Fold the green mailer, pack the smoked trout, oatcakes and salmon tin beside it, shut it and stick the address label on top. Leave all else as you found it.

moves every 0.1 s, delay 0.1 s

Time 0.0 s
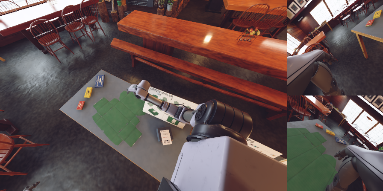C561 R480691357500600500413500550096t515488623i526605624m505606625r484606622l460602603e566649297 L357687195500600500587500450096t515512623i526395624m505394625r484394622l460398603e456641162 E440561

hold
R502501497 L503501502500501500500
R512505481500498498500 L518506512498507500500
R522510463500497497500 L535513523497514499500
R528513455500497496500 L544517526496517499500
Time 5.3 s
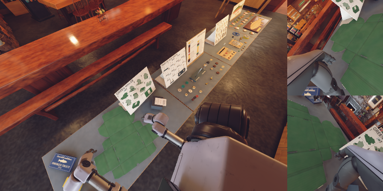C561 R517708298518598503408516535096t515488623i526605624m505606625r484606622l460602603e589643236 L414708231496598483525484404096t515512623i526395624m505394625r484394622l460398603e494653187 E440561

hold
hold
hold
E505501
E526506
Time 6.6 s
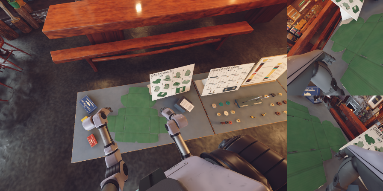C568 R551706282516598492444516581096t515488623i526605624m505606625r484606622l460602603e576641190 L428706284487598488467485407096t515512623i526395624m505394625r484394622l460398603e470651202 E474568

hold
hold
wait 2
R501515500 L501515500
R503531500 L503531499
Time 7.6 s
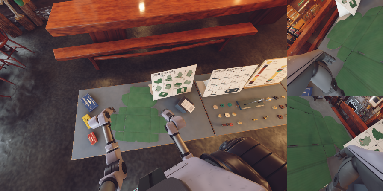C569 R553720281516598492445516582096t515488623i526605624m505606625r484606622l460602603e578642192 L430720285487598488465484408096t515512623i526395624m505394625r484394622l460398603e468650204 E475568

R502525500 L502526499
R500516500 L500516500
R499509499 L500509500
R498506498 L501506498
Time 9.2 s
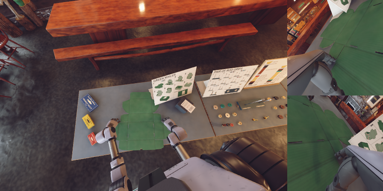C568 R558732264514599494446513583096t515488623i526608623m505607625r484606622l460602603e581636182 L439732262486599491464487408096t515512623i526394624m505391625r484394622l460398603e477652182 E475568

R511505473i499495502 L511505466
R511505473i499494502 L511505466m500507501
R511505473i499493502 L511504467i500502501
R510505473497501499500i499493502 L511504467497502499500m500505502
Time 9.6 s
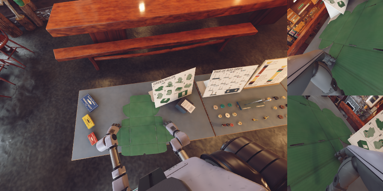C568 R562732256515599494447512584096t515488623i526608623m505606625r484606622l460602603e582632177 L443732250485599492463487408096t515512623i526393624m505394625r484394622l460398603e481650172 E475568

R511505472m500496501 L511504466
R510505473496500498500i499494502 L509504469497502500500
R507505480m500492502 L507504479
Ri499493502m500491502 Li500498499
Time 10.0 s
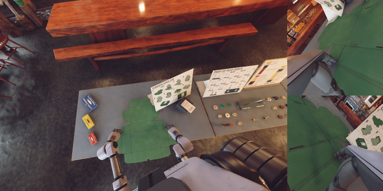C568 R566732248514599495449512585096t515488623i526607624m505610625r484606622l460602603e584627172 L447732239486599492462487408096t515512623i526397625m505394625r484394622l460398603e484648161 E475568

Rm500490502 Li500497499m500505502
Rm500489502 Li500496499
R503503491t500502500i499490503m500493501r500498500l500499501 L502503493t500498500i500502500m500504500r500502500l500501501
R503493491t500505501i499489502m500496501r500495500l501497502 L502493494t500495501i500504500m500505500r500505500l501503502
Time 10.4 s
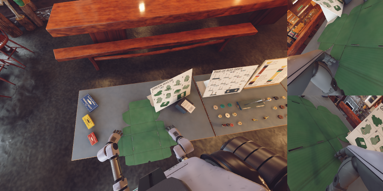C568 R566732247514599495449512585096t515488623i526606624m505609625r484606622l460602603e584626172 L447732237486599492462487409096t515512623i526397625m505394626r484394622l460398603e484647160 E475568

R501483493497499499500t500505501i499490501m500497500 L504482493497501499500i500504500
R492482502500497503500t500507501r500495500 L516481492501506496500t500494501i500500499m500504500r500505500
R485487511502495508500t500508501i500498500r500495500l501496502 L529487488504511492500t500493501m500504500r500505500l501504502
R482490514503495510500i500495500r500495500l501496502 L537492484506513490500t500493501i500496498m500504500r500505500l501504502
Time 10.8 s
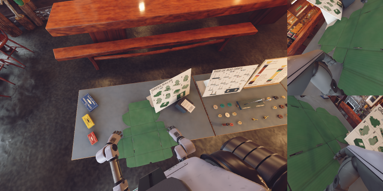C569 R565726246513599493447513584092t515493624i525595625m505606625r484601622l461598605e584624169 L450726235488599492458487410090t515507624i525405627m505399626r484399622l461402605e487646158 E475568

R483491513503495510500t500505500r500495500l501496502 L538493483506513489500t500495500i501491498m500504500r500505500l501504502
R489495508502497506500t500504500r500495500l501496502 L537492484506513489500t500496500m500504500r500505500l501504502
R497498503501499502500t500504500i500496500r500495500l501496502 L536492485506513489500t500497500m500505500r500505500l501504502
Rt500504500i500495500r500495500l501496502 L536493484506513489500t500496500m500505500r500505500l501504502
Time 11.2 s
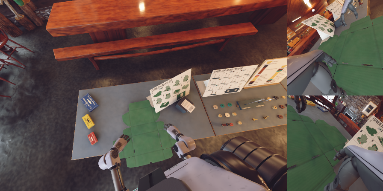C568 R558723251501600498440502580082t515501625i524590625m505606625r485595622l462594607e586625171 L467723228502600502440503420082t515500625i525401626m505404626r485405622l462406607e490642150 E475568

Rt500504500r500495500l501496501 L537493484507513488500t500496500m500505500r500505500l501504501
Rt500504500i500495500r500495500l501495501 L538493484507513488500t500496500m500505500r500505500l501505501
Rt500504500i500495500r500495500l501495500 L534493486506512489500t500496500m500505500r500505500l501505500
Rt500504500i500495500r500495500l501494500 L521496492504508493500t500496500m500505500r500505500l501506500
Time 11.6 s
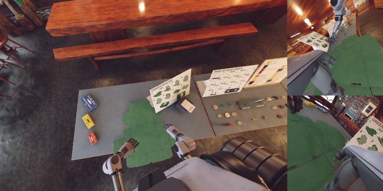C569 R558723251501600498440502580075t515505625i524585625m505606625r485589622l463588609e586625171 L483719222519598509428520434076t515496625i526398626m505410626r485411622l463412609e493638145 E475568

Rt500504500i500495500r500495500l501495500 L508499497m500505500r500505500l501505500
Rt500503500i500495500r500495500l501494500 Lt500497500m500505500r500505500l501506500
Rt500503500i500495500r500495500l501494500 Lt500497500m500505500r500505500l501506500
Rt500503500i500495500r500495500l501495500 Lt500497500m500505500r500505500l501505500
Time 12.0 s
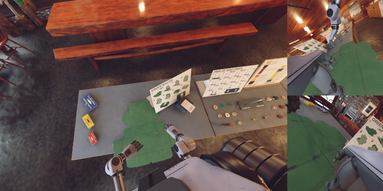C568 R558723251501600498440502580068t515510625i523579625m505606625r486583622l465581609e586625171 L489718220525596511424527440069t515492625i526398626m505416626r486417622l465419609e494638144 E475568

Rt499503500i500495500r500495500l501495500 Lt499496500m500505500r500505500l501505500
Rt499503500i500495500r500495500l501495500 Lm500506500r500505500l501505500
Rt500503500i500495500r500495500l501495500 Lt500496500m500506500r500505500l501505500 B500498498
Rt500504500i500495500r500495500l501495500 Lt500497500m500506500r500505500l501505500 B501488487
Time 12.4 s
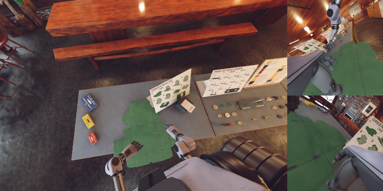C568 R558723251501600498440502580061t515513625i523573625m505606625r487577622l466574609e586625171 L489718220525596511425527440062t515488625i526398626m505423626r487423622l466426609e494638144 E475568

Ri500495500r500495500l501495500 Lt500496500m500506500r500505500l501505500 B502473469
Rt500504500i500495500r500495500l501495500 Lt500496500m500506500r500505500l501505500 B503460453
Rt500504500i500495500r500495500l501495500 Lt500496500m500506500r500505500l501505500 B503450443
Rt500504500i499495500r500495500l501495500 Lt500496500m500506500r500505500l501505500 B503449441
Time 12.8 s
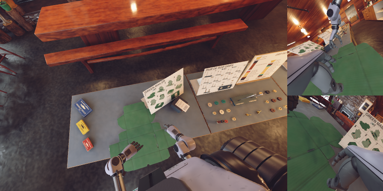C569 R557723251501600498440502580054t515517625i522567625m505606625r487571622l468568609e586625171 L489718219525596511425527440055t515484625i526398626m505430626r487429622l468432609e494638144 E475568

Rt500504500i499495500r500495500l501495500 Lt500496500m500506500r500505500l501505500 B503453446
Rt500504500i499494500r500495500l501495500 Lt500495500m500506500r500505500l501505500 B503465459
Rt500504500i499494500r500495500l501495500 Lt500495500m500506500r500505500l501505500 B502481477
Rt500505500i499494500r500495500l501495500 Lt500495500m500506500r500505500l501505500
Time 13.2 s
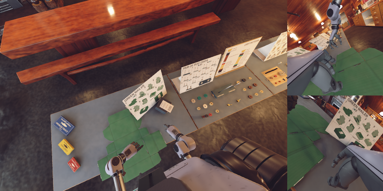C568 R558723251501600499440502580047t515521625i522561626m505606625r488564622l469562609e586625171 L490718220526596511425527440046t515479625i526398626m505438626r488435622l469438609e494638144 E475568

Rt500505500i499494500r500495500l501495500 Lt500495500m500506500r500505500l501505500
Rt500505500i499494500r500495500l501495500 Lt500495500m500506500r500505500l501505500
Rt500505500r500495500l501495500 Lt500495500m500506500r500505500l501505500
Rt500505499i500497499r500495500 Lt500495500r500505500
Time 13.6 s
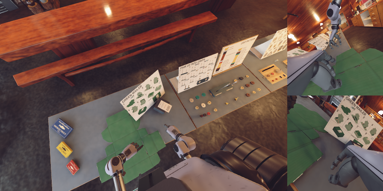C569 R558723251501600498440502580038t515527625i521554626m505606625r488558622l470556609e586625171 L489718220525596511425527440037t515473625i526398626m505445626r488441622l470444609e494638144 E475568

Rt500505499r500495500 Lt500495499m500503499r500505500
Rt500504500r500495500 Lt500495499r500505500
Lt500495500
Rt500502500 Lt500497500
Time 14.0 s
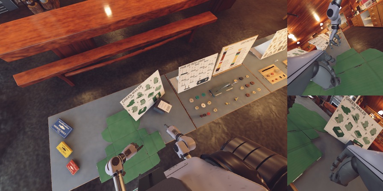C568 R558723251501600498440502580031t515532624i521550625m505606625r489552622l471552609e586625171 L489718220525596511425527440029t515467624i526398626m505449625r489447622l471448609e494638144 E475568

Rt500504500 Lt500497500
Rt500504500 Lt500496500
hold
Rt500504500 Lt500497500
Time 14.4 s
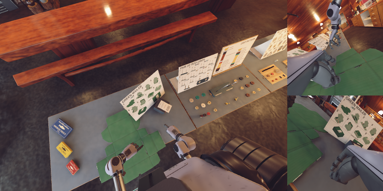C568 R558723251501600498440502580027t515536624i521551625m505606625r489551622l471552609e586625171 L489718220525596511425527440024t515463624i526398626m505450625r489449622l471448609e494638144 E475568

Rt500504500 Lt500496500
Rt500504500
Rt500505500 Lt500497500
Rt501509497i500495499m500496501r498521500l496520500 Lt501493497i500503501m500502499r498480500l496482500
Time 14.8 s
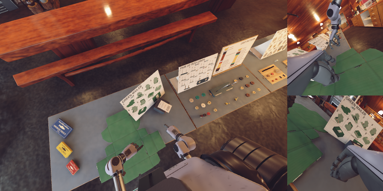C568 R558723251501600498440502580024t515539625i521551625m505606625r489551622l471552609e586625171 L489718220525596511425527440020t515459624i526398626m505449625r489449622l471448609e494638144 E475568

Rt500502499i500499500m500498500r499513501l497512501 Lt500499500i500499500m500501500r499488501l497488501
Rt500502499m500495500r500497500l501497500 Lt500499500i500502499r500503500l501503500
Rt500501500m500496500r501493499l502492499 Li500501499r501506499l501507499
Rm500495500r501493499l502492499 Li500501499r501507499l502508499
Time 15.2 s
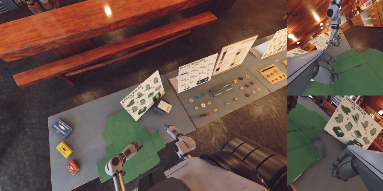C568 R558723251501600498440502580021t515541624i521552626m505603625r488565622l468566610e586625171 L489718220525596511425527440018t516457624i525400626m505449625r488436622l468435610e494638144 E475568

Rm500495500r500496499l501496499 Li500498499r500504499l501505499
Rm500495500r500495500l501496500 Li500497498r500505500l501504500
Rm500495500 Li501495499r500501500l500501500
Rm500495500 Lt501484493i500501500m500505497r498481500l496481500
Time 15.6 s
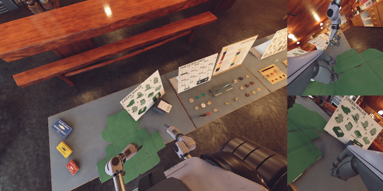C568 R558723251501600498440502580018t515541625i521552626m505597625r489553622l471554609e586625171 L489718220525596511425527440015t515458624i525405627m505449625r489447622l471447609e494638144 E475568

Rm500495500 Lt504470484i500510501m500509495
Rm500495500 Lt505466479i499516502m500511494
Rt500501499m500495500 Lt502482490i500506501m500507496
Rt500501500m500495500 Lt499505503i501493499m500501500
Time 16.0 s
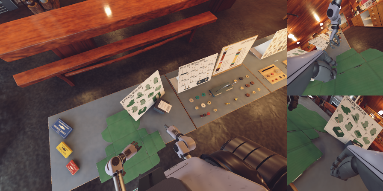C568 R558723251501600498440502580015t515541625i521552626m505591625r489551622l471552609e586625171 L489718220525596511425527440000t519434613i524417629m505455622r487430622l467429609e494638144 E475568

Rm500495500 Lt497515509i502486498m500496502
Rm500495500 Lt497522511i502484497m500494503
Rm500495500 Lt497519509i501486497
Rm500495500
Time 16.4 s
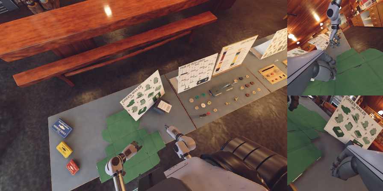C568 R558723251501600498440502580013t514541625i521552626m505585625r489551622l471552609e586625171 L489718220525596511425527440000t518441618i525406628m505455622r487428622l467428609e494638144 E475568

Rm500495500
Rm500495500
Rt501501499m500495500
Rm500495500 Lt498504501
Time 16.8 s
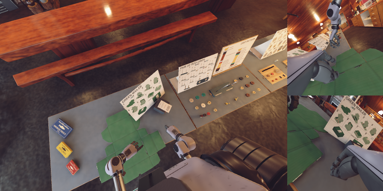C568 R558723251501600498440502580010t514541625i521552626m505579625r489551622l471552609e586625171 L489718220525596511425527440009t517450622i525399626m505453623r487428622l467428609e494638144 E475568

Rm500495500
Rm500495500
R495500500502498502500t500501500i500504500m500495500r499506500l499506500 L503502499500501499500t498512503m500491502r500503500l501503500
R483499501505495507500m500495500 L509506497501503498500i500502500r500505500l501505500
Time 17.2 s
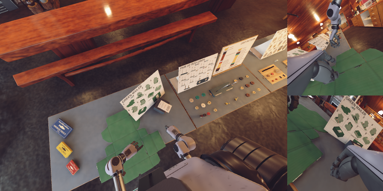C568 R558723251501600498440502580007t515540624i521552626m505572625r489551622l471552609e586625171 L489718220525596511425527440010t517451622i525399626m505453623r487428622l467428609e494638144 E475568

R473498504507493510500m500495500 L514509496502504498500l501505500
R468497509509493511500m500495500 L515510496502504498500i500502500r500505500l501505500
R465497513510493512500m500495500 L515510496501504498500i500503499m500499500r500505500l501505500
R462497516510493512500m500495500 L515510496501504497500r500505500l501505500
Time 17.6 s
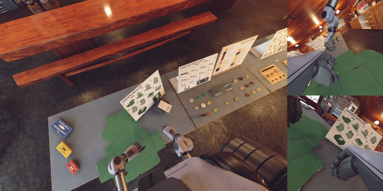C569 R547722253488599508434486574005t515541624i521556626m505566625r488557622l470558609e585626172 L495722218529595512422531445024t515462624i525401626m505444625r487433622l468433609e495638146 E475568

R461499517510493511500m500495500 L515510496502504497500i500503499r500505500l501505500
R460501516511494511500m500495500 L513511496502504498500i500505500r500505500l501505500
R459503516512494511500m500495500 L511514496501503498500i499506500r500505500l501504500
R459505515512494511500t500496500m500496500 L506516498500502499500i499506500
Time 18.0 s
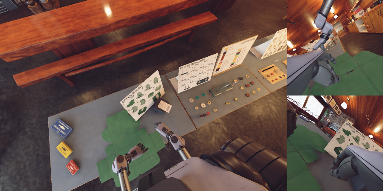C568 R529722260471593522431464563002t515541624i521556626m505560625r488557622l470558609e583633179 L501726216533594512420535450023t515462625i525406625m505444625r488440622l469440609e497639149 E475568

R457508515512493511500 L501515500i499506500
R457511513512494511500 Li499506500
R458514511512494510500 Li499506500
R459517509513494509500 L500500499i499505500
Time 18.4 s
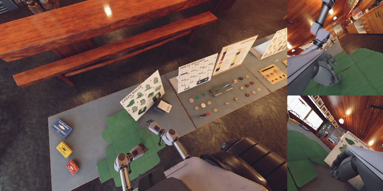C568 R510725266455583535433444549003t515538624i521556626m505556625r488557622l470558609e580642191 L503732216534593512420535452019t515463625i524413625m505444625r488443622l470442609e495641151 E475568

R467515508511495508500 Li499505500
R484507506 Li499505500
Li500505500
R501501499 Li500505500
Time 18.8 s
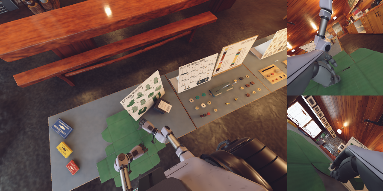C568 R497730270445572543437431536004t515537625i521556626m505556625r488557622l470558609e573648206 L503732216534593512420535452016t515463625i523420625m505444625r488443622l470442609e495641151 E475568

Li500505500
Li500505500
Li500505500
Li500505500
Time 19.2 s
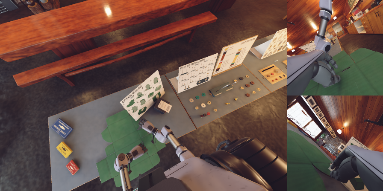C568 R497730270445572542437431536004t515537625i521556626m505556625r488557622l470558609e573649206 L503732216534593512420535452013t515463625i523426625m505444625r488443622l470442609e495641151 E475568

Li500505500
Li500505500
Li500505500
Li500505500
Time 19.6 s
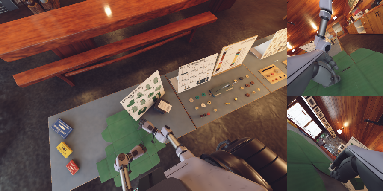C568 R497730270445572542437431536004t515537625i521556626m505556625r488557622l470558609e573648206 L503732216534593512420535452010t515463625i522432625m505444625r488443622l470442609e495641151 E475568

R498500501 L500501500i500505500
R492501506 L500503500i500505500
R487503510 L500505500i500505500
R490503512 L501507499i500505500
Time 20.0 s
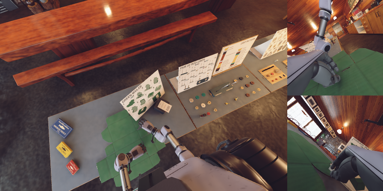C569 R495730271445572542437431536004t515537625i521556626m505556625r488557622l470558609e572649207 L503732216534593512420535452005t515461624i522438625m505444625r488443622l470442609e495641152 E475568

R495502512 L503509498t499500500i500501500
R499502510500500500500 L505510497t499505501i500503500
R500501508 L506511497t499508502
R501501505 L507512498t499512504
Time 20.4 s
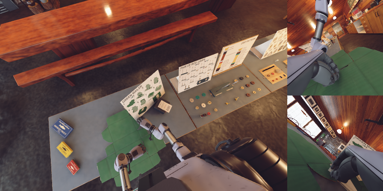C569 R491731276445572542437431536003t515538624i521556626m505556625r488557622l470558609e569650212 L502734215534593512420535452000t516454621i521441625m505444625r488443622l470442609e494641152 E475568

R500501505 L506512497t499510504
R501501505 L506512497t500505502i500503498m500501500
R501500505t500497501 L507512497t500501501i500506498m500502500
R501500505 Lt500499500i499507498m500503500
